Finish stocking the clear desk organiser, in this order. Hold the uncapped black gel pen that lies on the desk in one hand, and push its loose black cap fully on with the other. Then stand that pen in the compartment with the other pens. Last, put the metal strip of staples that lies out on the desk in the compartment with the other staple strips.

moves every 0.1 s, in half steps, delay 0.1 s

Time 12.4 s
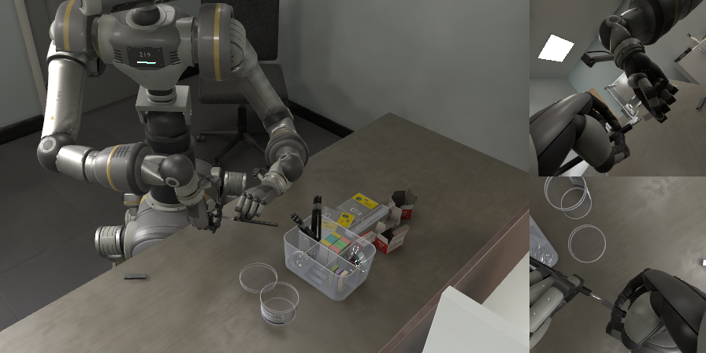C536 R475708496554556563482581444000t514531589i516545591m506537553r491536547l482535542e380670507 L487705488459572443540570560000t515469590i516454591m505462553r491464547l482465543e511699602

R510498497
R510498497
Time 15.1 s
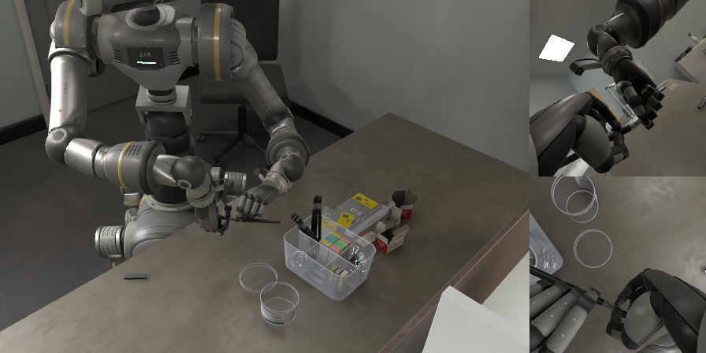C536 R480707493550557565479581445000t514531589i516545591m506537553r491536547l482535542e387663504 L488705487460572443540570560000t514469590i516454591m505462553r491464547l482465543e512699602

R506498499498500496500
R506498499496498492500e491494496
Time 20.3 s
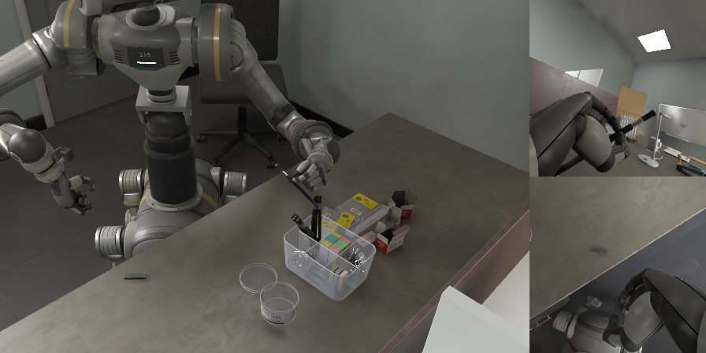C536 R399693495555554563490580440010t514524590i514555592m506537562r492534555l482533550e312651529 L518674490423519440456552573000t515469590i516454591m505462553r491464547l482465543e515697603

L559486505510488550500
R500500500 L559498505510488550500
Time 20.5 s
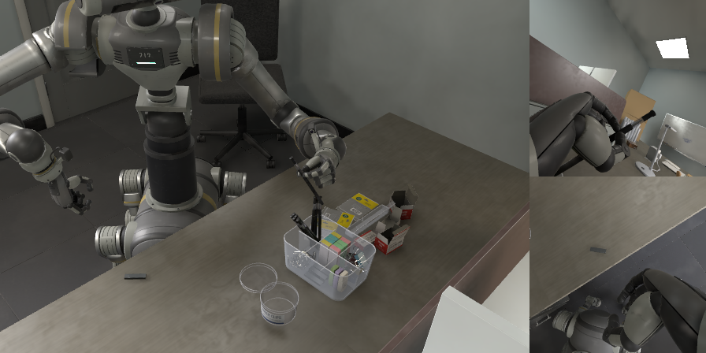C536 R398693495555554563490580440010t514524590i514555592m506537562r492534555l482533550e312651530 L524671490422507437444540573000t515469590i516454591m505462553r491464547l482465543e517695604

L561506506511488551500
L562510505511490551500
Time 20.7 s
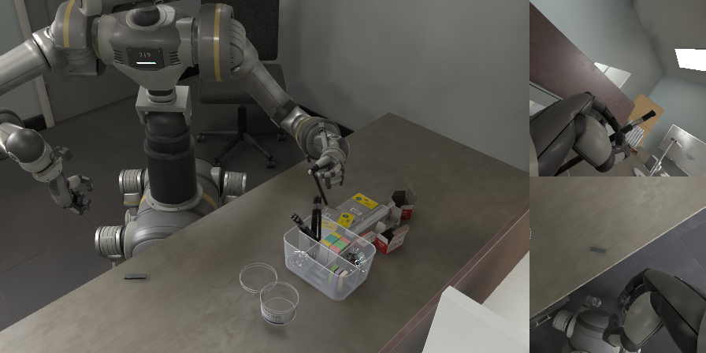C536 R398693495555554563490580440010t514524590i514555592m506537562r492534555l482533550e312651530 L531671491425495434435526572000t515469590i516454591m505462553r491464547l482465543e517694605

L562512505510490550500t500491495
L559518505510488550500
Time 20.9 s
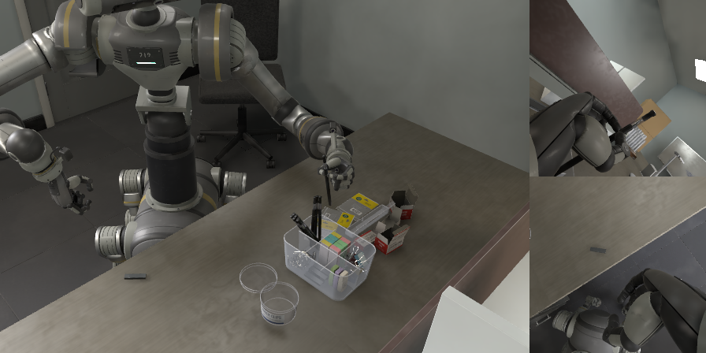C536 R398693496555554563490580440010t514524590i514555592m506537562r492534555l482533550e312651530 L538672491430483431429510570000t515469590i516454591m505462553r491464547l482465543e517693607

L548534506509490544500e501494511
L534552508506492535500e490504507
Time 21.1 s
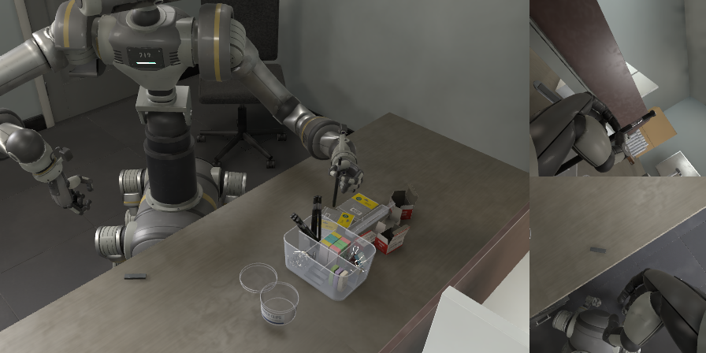C536 R398693495555554563490580440010t514524590i514555592m506537562r492534555l482533550e312651530 L544674492437474427426494567000t515469590i516454591m505462553r491464547l482465543e518693608

L518550506504494521500e482512501
L505536504
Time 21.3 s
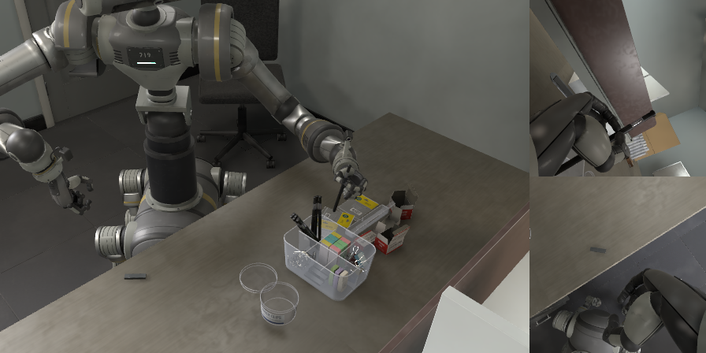C536 R398693495555554563490580440010t514524590i514555592m506537562r492534555l482533550e312651530 L547680492442468425425484565000t515469590i516454591m505462553r491464547l482465543e517693608

L499518502
L499508502
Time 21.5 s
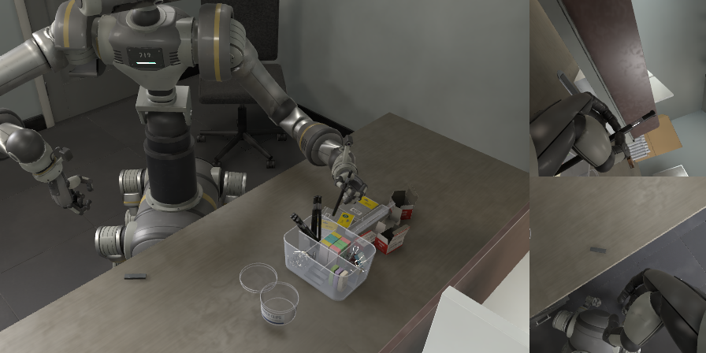C536 R398693495555554563490580440010t514524590i514555592m506537562r492534555l482533550e312651530 L547683493443468425425482564000t515469590i516454591m505462553r491464547l482465543e515694608

hold
hold
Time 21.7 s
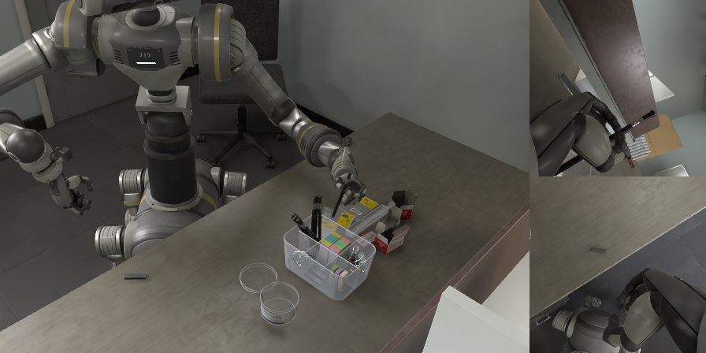C536 R398693495555554563490580440010t514524590i514555592m506537562r492534555l482533550e312651530 L547683493443468425425483564000t515469590i516454591m505462553r491464547l482465543e515695608

L503502500502496501500
L504504501504492505500
L507508500504486508500
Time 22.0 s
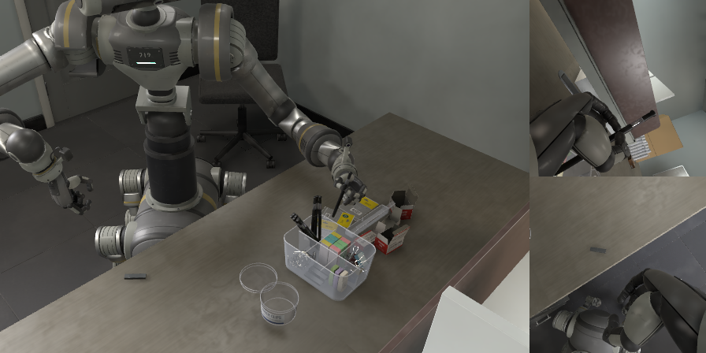C536 R398693495555554563490580440010t514524590i514555592m506537562r492534555l482533550e312651530 L548683493444468424425482563000t515469590i516454591m505462553r491464547l482465543e515695608

L510512500506480509500
L510514500507478510500
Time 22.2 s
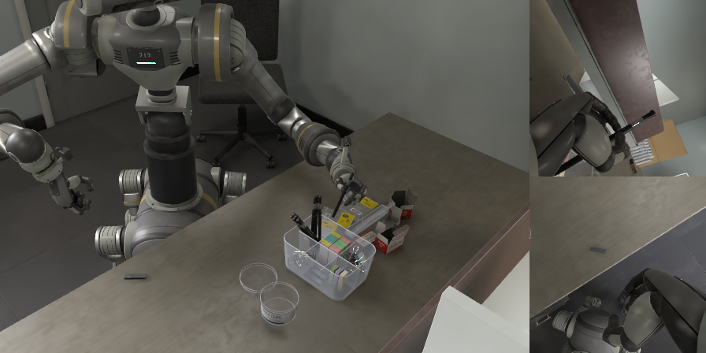C536 R398693496555554563490580440010t514524590i514555592m506537562r492534555l482533550e312651530 L549684493448468421422479559000t515469590i516454591m505462553r491464547l482465543e514695609

L510516500507478510500
L503526502506482509500
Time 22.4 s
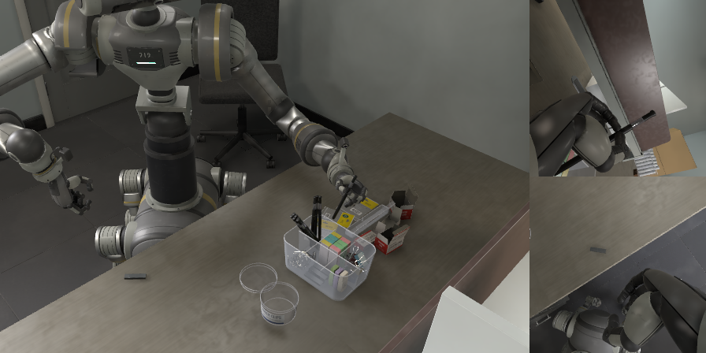C536 R398693495555554563490580440010t514524590i514555592m506537562r492534555l482533550e312651530 L550686493456468416419474552000t515469590i516454591m505462553r491464547l482465543e513695610

L496538505505486506500
L491546506
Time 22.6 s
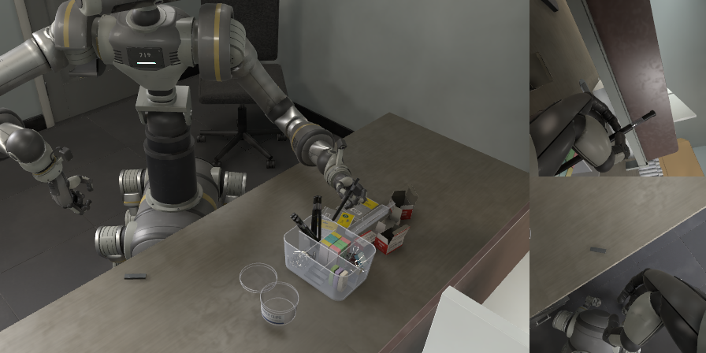C536 R398693495555554563490580440010t514524590i514555592m506537562r492534555l482533550e312651530 L551688493464468412416470546000t515469590i516454591m505462553r491464547l482465543e512695611

L486550505
L486544505
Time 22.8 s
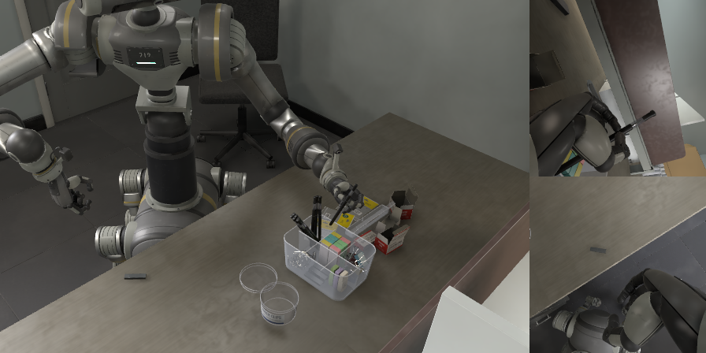C536 R398693496555554563490580440010t514524590i514555592m506537562r492534555l482533550e312651530 L550693493467469411415469543000t515469590i516454591m505462553r491464547l482465543e508697611

L488534503
L492524504
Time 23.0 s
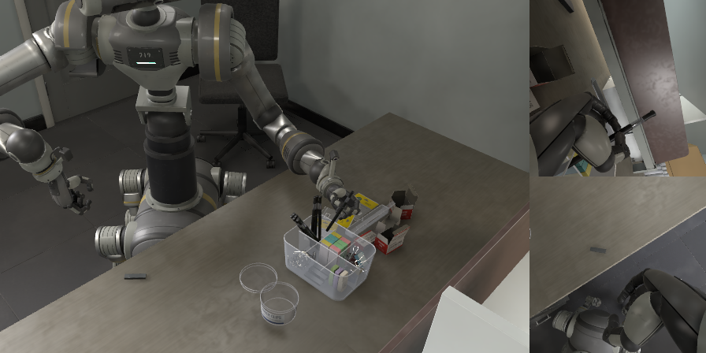C536 R398693495555554563490580440010t514524590i514555592m506537562r492534555l482533550e312651530 L548698494467469411415469543000t515469590i516454591m505462553r491464547l482465543e503700609

L496514502
L499506502
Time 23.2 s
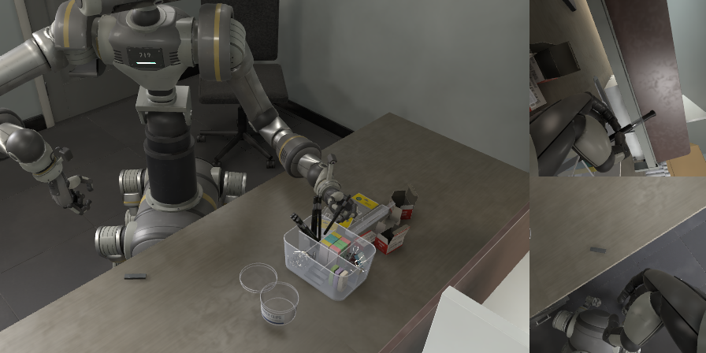C536 R398693495555554563490580440010t514524590i514555592m506537562r492534555l482533550e312651530 L547701494467469411415469543000t515469590i516454591m505462553r491464547l482465543e500702608

hold
hold
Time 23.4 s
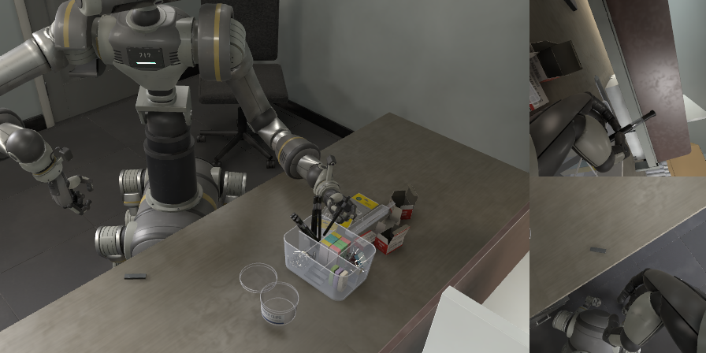C536 R398693495555554563490580440010t514524590i514555592m506537562r492534555l482533550e312651530 L547702494467469411415469543000t515469590i516454591m505462553r491464547l482465543e499702608

L500500500t500495498i501506497
Lt500499500i500501500
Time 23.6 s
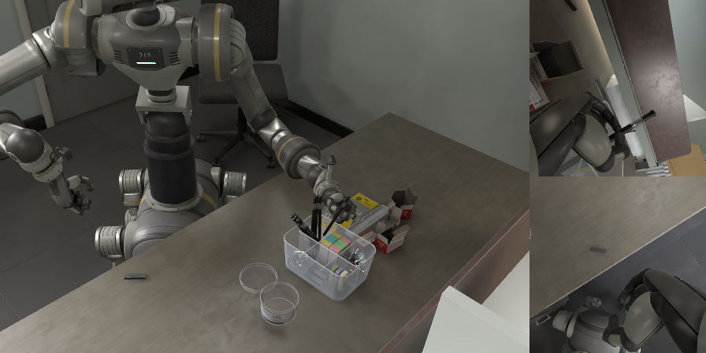C536 R398693495555554563490580440010t514524590i514555592m506537562r492534555l482533550e312651530 L547702494467469411415469543000t515469590i516454591m505462553r491464547l482465543e499702608

Lt500501500i500499500
hold
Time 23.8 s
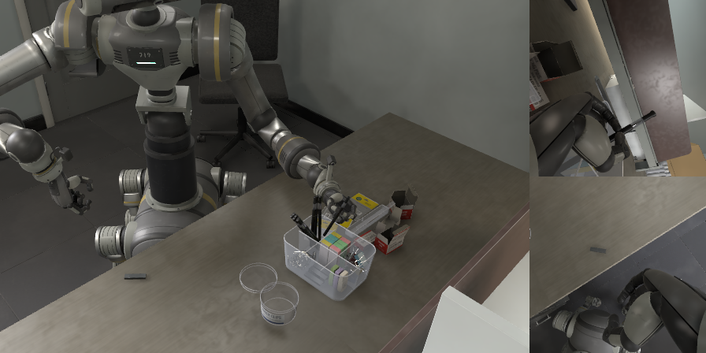C536 R398693495555554563490580440010t514524590i514555592m506537562r492534555l482533550e312651530 L547702494467469411415469543000t515470591i516454592m505462553r491464547l482465543e499702608

Lt500502499i500499499
Lt500502500i500499500
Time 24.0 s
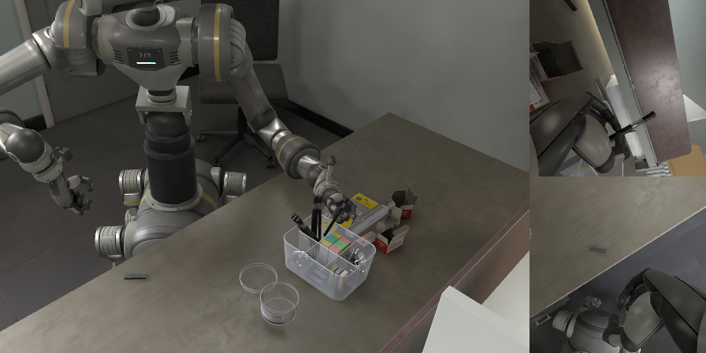C536 R398693495555554563490580440010t514524590i514555592m506537562r492534555l482533550e312651530 L547702494467469411415469543000t515471590i516453591m505462553r491464547l482465543e499702608

Lt500505500i499495500
Lt500505500i499493500m500501504r500500503l500500502
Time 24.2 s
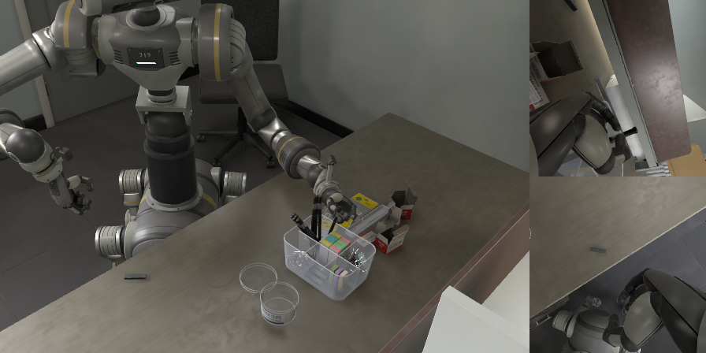C536 R398693495555554563490580440010t514524590i514555592m506537562r492534555l482533550e312651530 L547702494467469411415469543002t515472590i516452591m505462553r491464547l482465543e499702608

Li499494500m500500505r500501504l500502504
Lm500500505r500502506l500501503
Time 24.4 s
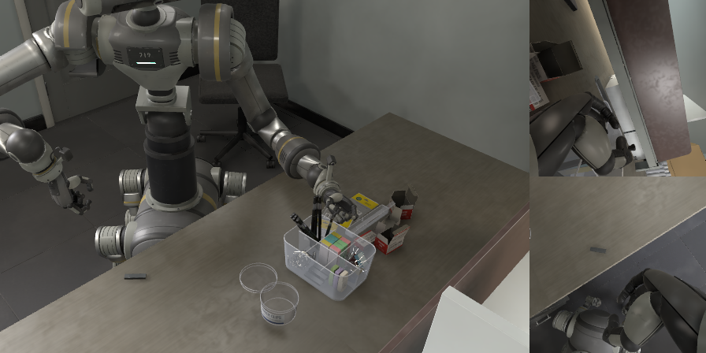C536 R398693495555554563490580440010t514524590i514555592m506537562r492534555l482533550e312651530 L547702494467469411415469543007t515475590i515447591m505463555r491464549l482465544e499702608

Li500498501m500500505l501501504
Lm500501504r500500502l501501503
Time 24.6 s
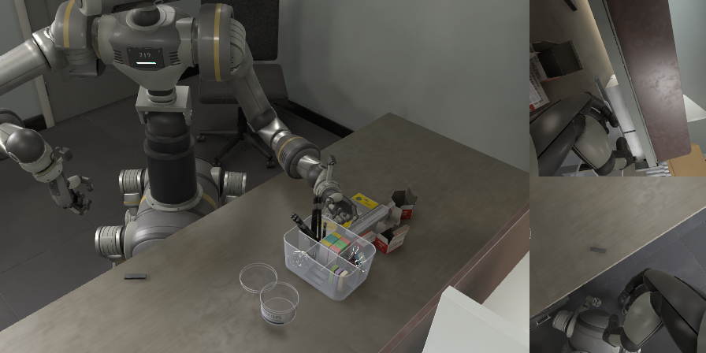C536 R398693495555554563490580440010t514524590i514555592m506537562r492534555l482533550e312651530 L547702494467469411415469543009t515476590i515445591m505463558r491466552l481466547e499702608

Lr500500502
Ll500500501
Lm500500501l500500501
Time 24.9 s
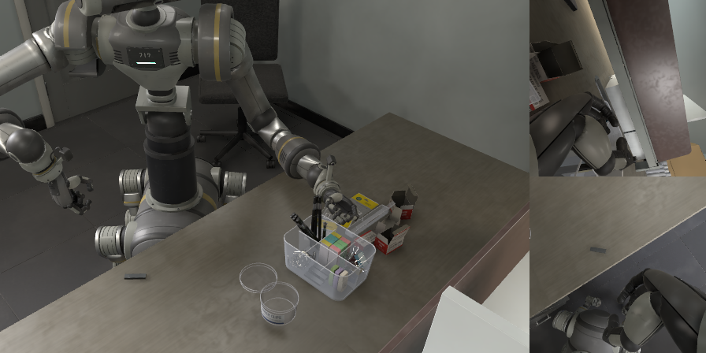C536 R398693495555554563490580440010t514524590i514555592m506537562r492534555l482533550e312651530 L547702494467469411415469543009t515476590i515445592m505464562r491466554l482467549e499702608

L502498507t499503501i499497500r500500501
L505496519
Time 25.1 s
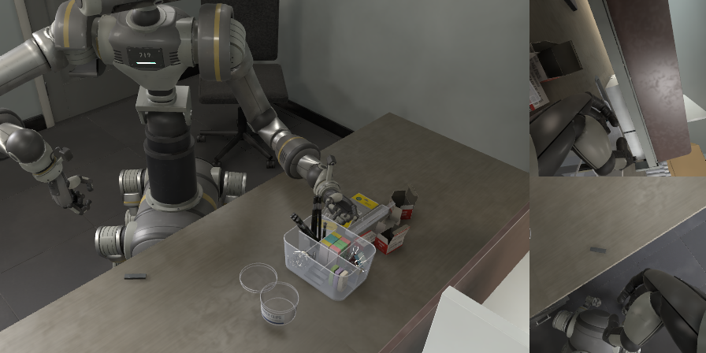C536 R398693495555554563490580440010t514524590i514555592m506537562r492534555l482533550e312651530 L547702494466469411415469543010t515476590i515444592m505464562r491466555l482467550e499702608

L501490541501502498500
L492482567500506497500t500501500e491474558
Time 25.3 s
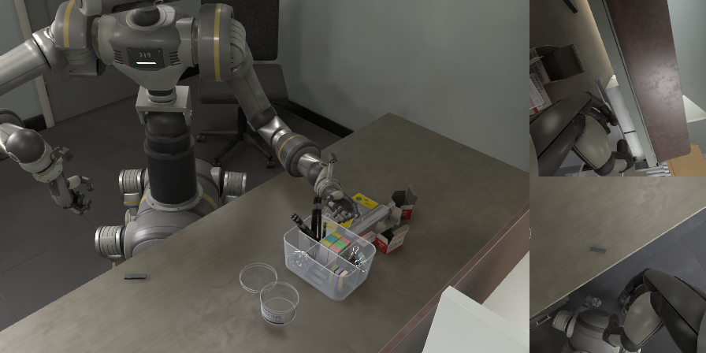C536 R398693495555554563490580440010t514524590i514555592m506537562r492534555l482533550e312651530 L548701497466469411415469543013t514479591i514442592m505464562r491466555l482467550e499702610

L468476581502514494500e483464575
L436474580502522491500e471460581
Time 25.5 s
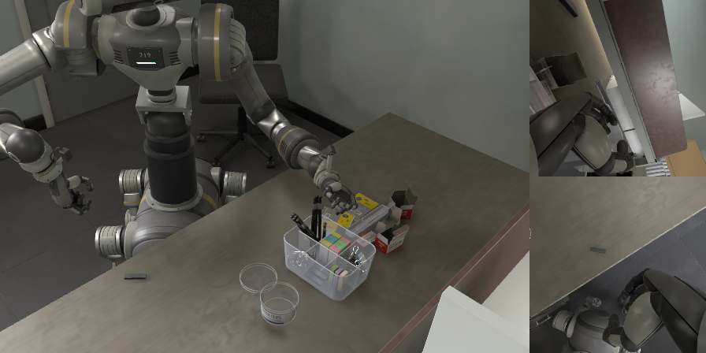C536 R398693495555554563490580440010t514524590i514555592m506537562r492534555l482533550e312651530 L546699505463470412416470545014t514479591i514442592m505464562r491466555l482467550e498699616

Re498494499 L411472570503526490500e462458576
L398472561503530487500e461456571
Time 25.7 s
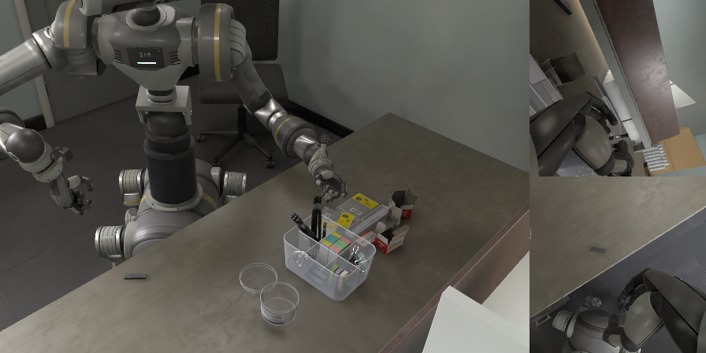C536 R398693496555554564490580440010t514524590i514555592m506537562r492534555l482533550e312651530 L538696514455473415419472552014t514479591i514442592m505464562r491466555l482467550e495694624

L390472545502532481500
L387476522502534474500
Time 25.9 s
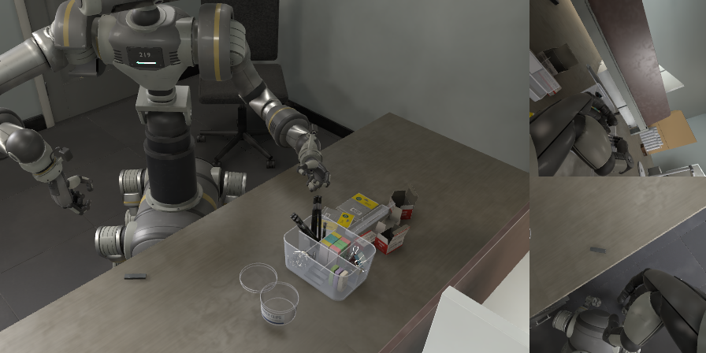C536 R398693496555554563490580440010t514524590i514555592m506537562r492534555l482533550e312650530 L526693520444476420424476560014t514479591i514442592m505464562r491466555l482467550e491690632

L394480490498532466500
L412484458496530459500
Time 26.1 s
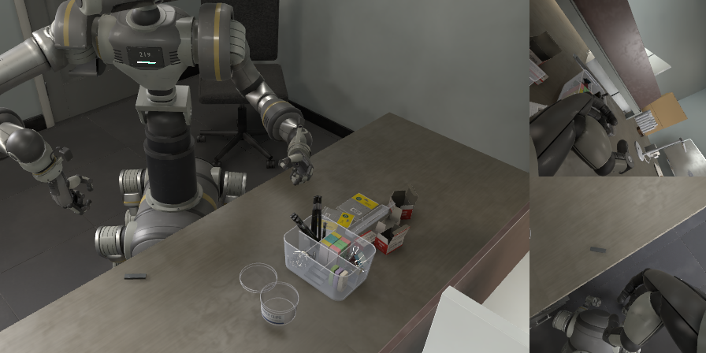C536 R398693496555554563490580440010t514524590i514555592m506537562r492534555l482533550e312650530 L514691521433484428430483569014t514479591i514442592m505464562r491466555l482467550e489686637

L423486436494528455500e570510465
L430488427494526455500
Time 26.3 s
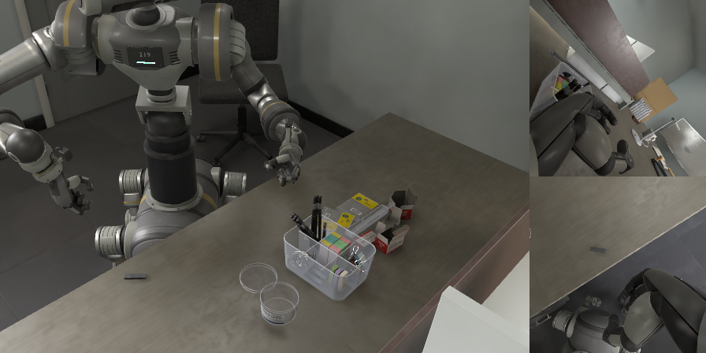C536 R398693496555554563490580440010t514524590i514555592m506537562r492534555l482533550e312650530 L504689516424494436436495576014t514479591i514442592m505464562r491466555l482467550e492687635

L431488422494526455500
L431488422494526452500
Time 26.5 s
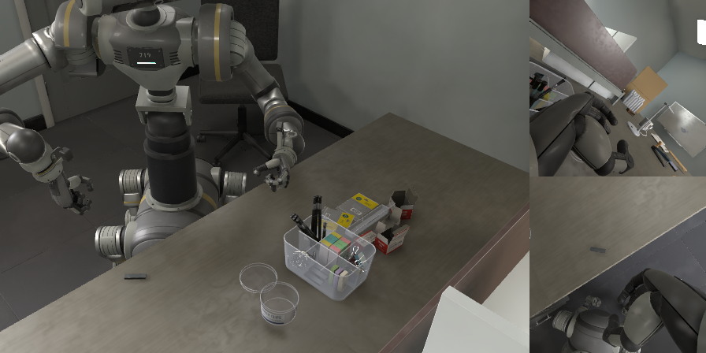C536 R398693496555554563490580440010t514524590i514555592m506537562r492534555l482533550e312650529 L496689508418505443444507582014t514479591i514442592m505464562r491466555l482467550e501688630

L435488427494522455500
L441490435494520462500
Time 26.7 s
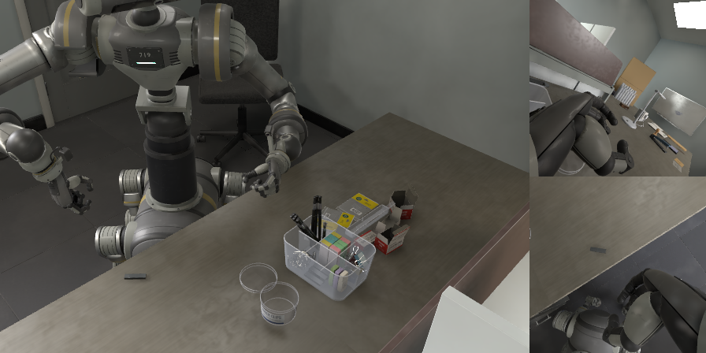C536 R398693495555554563490580440010t514524590i514555592m506537562r492534555l482533550e312650530 L489688500415519451454519587014t514479591i514442592m505464562r491466555l482467550e513687622

L445490443496520466500e596466405
L443494443497520465500e543504407
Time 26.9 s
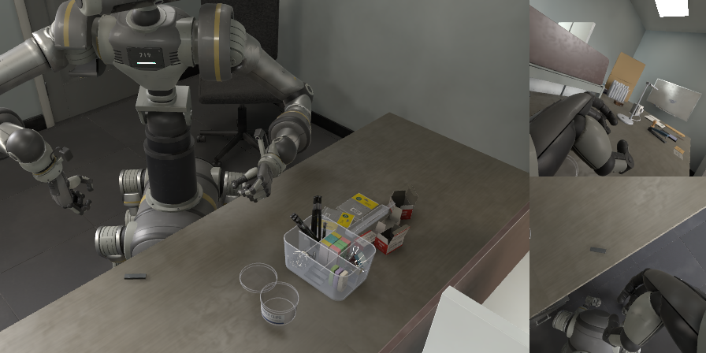C536 R398693495555554563490580440010t514524590i514555592m506537562r492534555l482533550e312650530 L483687494415529457464526590014t514479591i514442592m505464562r491466555l482467550e526683612

L438496443496518462500
L428508440503516460500
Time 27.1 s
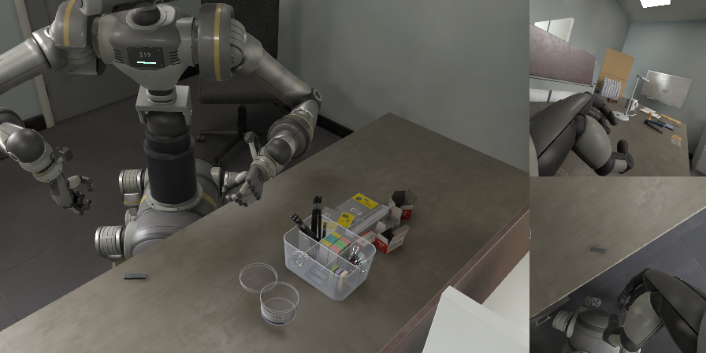C536 R398693495555554563490580440010t514524590i514555592m506537562r492534555l482533550e312650530 L476687488416540463475532591014t514479591i514442592m505464562r491466555l482467550e532683602

L415526440513514457500
L405544447523510457500
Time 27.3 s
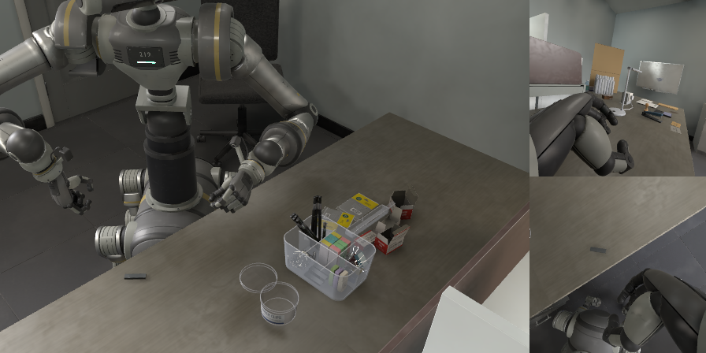C536 R398693496555554563490580440010t514524590i514555592m506537562r492534555l482533550e312650530 L468689482421553469485533593014t514479591i514442592m505464562r491466555l482467550e529689591

L399560458529506462500
L400570469534502466500
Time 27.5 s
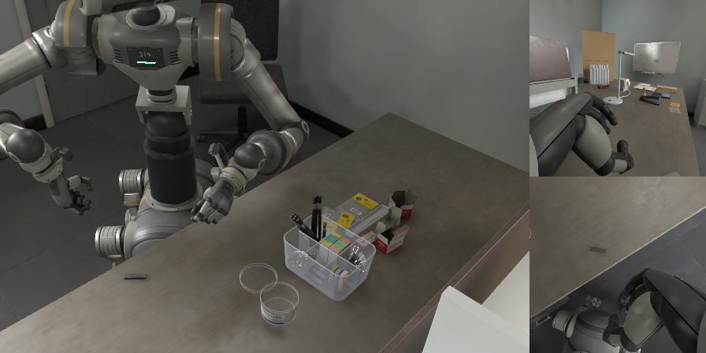C536 R398693495555554563490580440010t514524590i514555592m506537562r492534555l482533550e312650530 L458695477429567477493525596014t514479591i514442592m505464562r491466555l482467550e522696579

L405578473534500468500
L417584477529498472500
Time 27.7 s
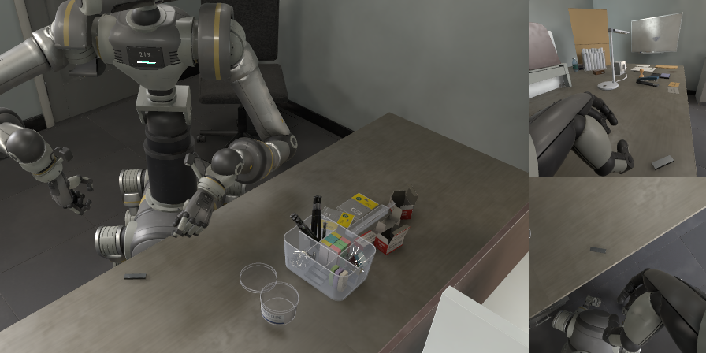C536 R398693495555554563490580440010t514524590i514555592m506537562r492534555l482533550e312650530 L447703474438577487496514599014t514479591i514442592m505464562r491466555l482467550e513701569

L438590483521498479500
L462582491514500485500
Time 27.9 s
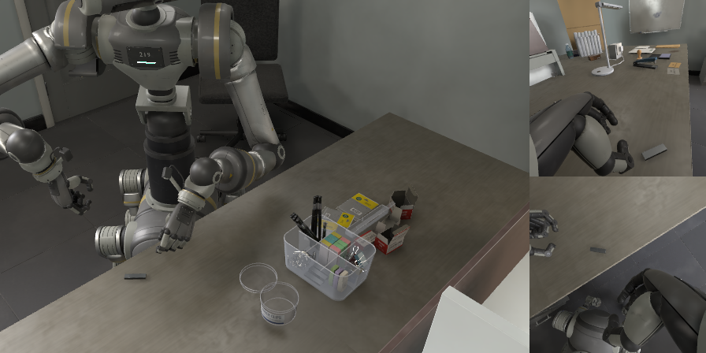C536 R398693495555554563490580440010t514524590i514555592m506537562r492534555l482533550e312650530 L439713472446584494496504600014t514479591i514442592m505464562r491466555l482467550e504704561

L482560497
L494536498501500498500
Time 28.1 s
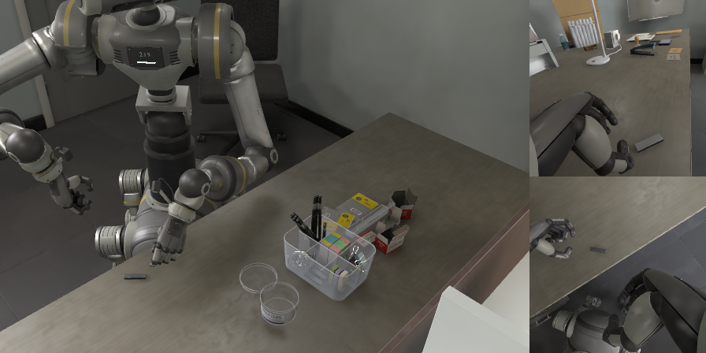C536 R398693495555554563490580440010t514524590i514555592m506537562r492534555l482533550e312650530 L436721471450586498496500600014t514479591i514442592m505464562r491466555l482467550e499705559

hold
hold
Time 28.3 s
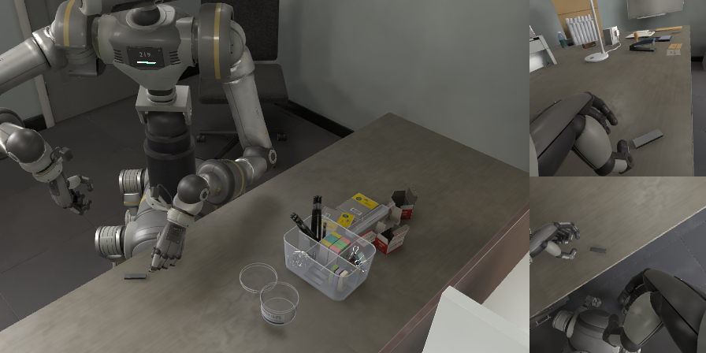C536 R398693495555554563490580440010t514524590i514555592m506537562r492534555l482533550e312650530 L435724471450586498496500600014t514479591i514442592m505464562r491466555l482467550e498706560

hold
hold
L489510501
